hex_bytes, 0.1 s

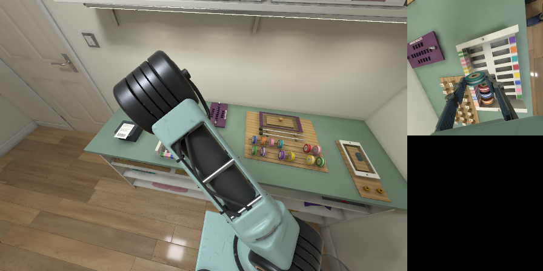R -85 621 536, 6 96 29, -18 30 -94, 51. Base. Camera 1563, 0 78 63, 100 0 0

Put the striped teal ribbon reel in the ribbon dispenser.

76D80180E800800800B1D800800800
